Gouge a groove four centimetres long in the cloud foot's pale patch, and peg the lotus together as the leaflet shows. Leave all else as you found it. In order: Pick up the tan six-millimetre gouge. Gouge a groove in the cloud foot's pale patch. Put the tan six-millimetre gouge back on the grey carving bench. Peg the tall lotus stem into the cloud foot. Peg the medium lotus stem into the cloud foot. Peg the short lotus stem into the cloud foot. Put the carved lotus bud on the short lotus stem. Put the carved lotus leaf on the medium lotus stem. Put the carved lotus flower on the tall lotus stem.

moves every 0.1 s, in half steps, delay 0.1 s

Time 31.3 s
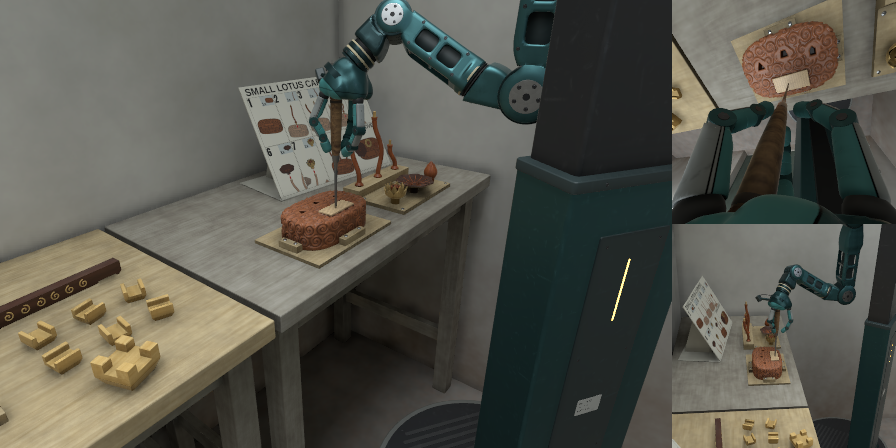C526 R500563470487599496599513507026t500478653i518510652m481511652e578535446

Rt500499499i496498500m503498500
Ri496498500m503498500
Ri496498500m503498500
Ri496498500m503498500
Ri496498500m503498500
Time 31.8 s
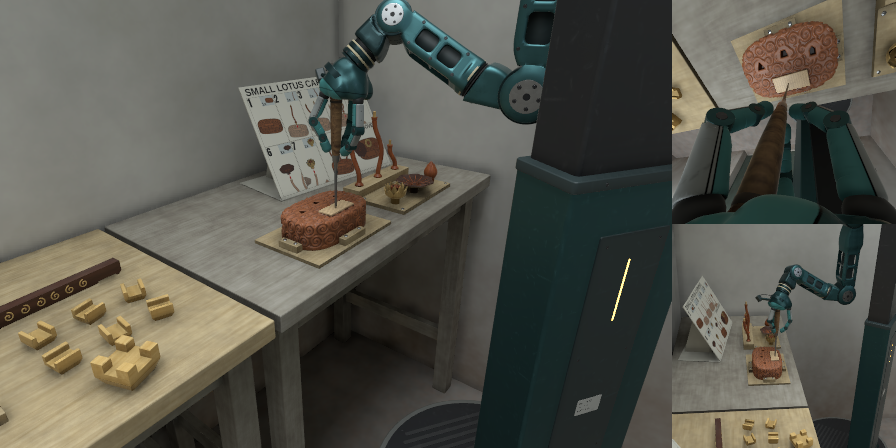C526 R500563470487599495599513507020t500477652i513507652m485508652e579535446

Ri496498500m504498500
Ri496498500
Ri499500500m504498500
Rm504498500
Rm504498500
Rt500508497i488493493m509495494
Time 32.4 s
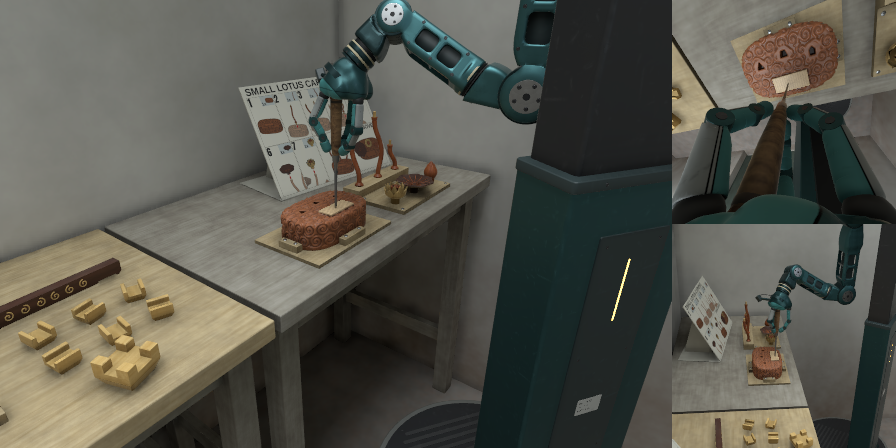C526 R501563470487599496599513507015t500477652i511506653m490506653e578535446

Rt500520490i474485481m523487482
Rt500530483i464479467m534481468
Rt500531482i465480467m534481468
R498504499t500531481i467481468m532482470
R495488497i468481469m531482471
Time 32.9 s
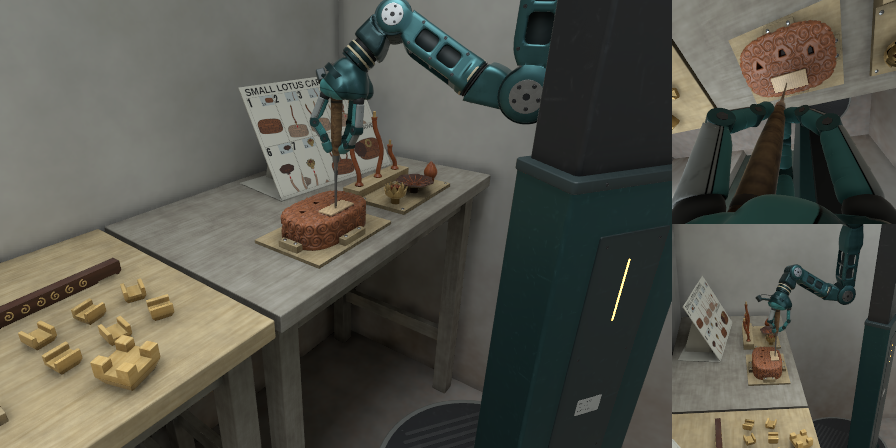C526 R501563470488599496599512507008t500478652i506504651m494504650e578535446

R490476493499496498500m530482471
R478480481501486489500t500528484i472483475m527484476
R466492470502476479500t500524488i479486483m522486482
R463500467504468472500t500528484i476485479m525484478
R466502470508464469500t500531482i473483475m528482474
